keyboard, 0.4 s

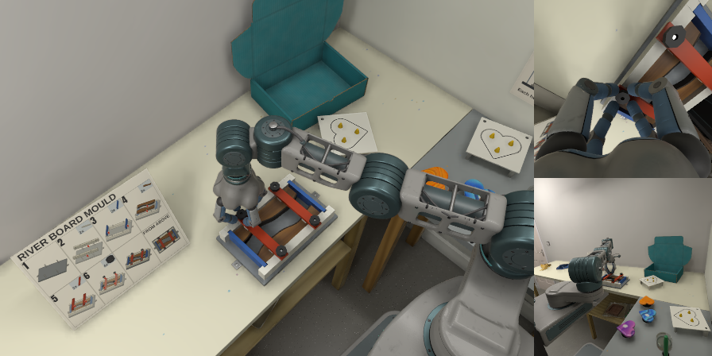R -67 982 558, 0 100 -1, 58 -1 -82, 26, tips 0 -22 158, 24 0 157, 0 23 158, -23 0 158. Base. Camera 1049, -1 83 56, 100 1 0

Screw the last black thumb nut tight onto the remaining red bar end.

> a1 r1 q5 x23 thumb 0 15 -10 index -24 0 -15 middle 0 -24 -16 ring 25 0 -17
